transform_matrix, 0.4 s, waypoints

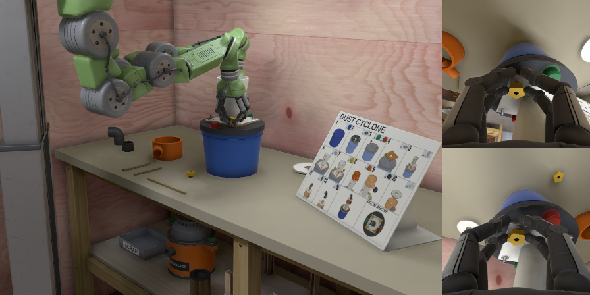R 534 131 208, 12 18 -98, -82 57 1, 10, tips 18 -16 144, 18 10 143, -18 22 146, -18 -22 147. L 575 313 206, -12 -17 -98, 83 -56 0, 5, tips 18 13 143, 18 -8 141, -18 -21 146, -18 22 146. Base. Camera 109 -1577 594, 21 94 -27, 98 -22 0
right matrix: -0.553 -0.825 0.116 0.534 -0.806 0.565 0.178 0.131 -0.212 0.005 -0.977 0.208; gripper: 0.010; thumb: 0.018 -0.016 0.144; index: 0.018 0.010 0.143; middle: -0.018 0.022 0.146; ring: -0.018 -0.022 0.147
left matrix: 0.550 0.827 -0.117 0.575 0.809 -0.562 -0.173 0.313 -0.209 0.000 -0.978 0.206; gripper: 0.005; thumb: 0.018 0.013 0.143; index: 0.018 -0.008 0.141; middle: -0.018 -0.021 0.146; ring: -0.018 0.022 0.146
base: 0.000 0.000 0.000

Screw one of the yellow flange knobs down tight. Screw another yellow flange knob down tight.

right matrix: 0.079 -0.997 -0.022 0.546 -0.975 -0.082 0.207 0.128 -0.208 0.005 -0.978 0.208; gripper: 0.043; thumb: 0.018 -0.029 0.146; index: 0.018 0.030 0.147; middle: -0.018 0.030 0.146; ring: -0.018 -0.030 0.146
left matrix: -0.107 0.994 0.028 0.562 0.973 0.111 -0.205 0.316 -0.206 0.005 -0.978 0.208; gripper: 0.044; thumb: 0.018 0.030 0.147; index: 0.018 -0.031 0.147; middle: -0.018 -0.031 0.146; ring: -0.018 0.031 0.147
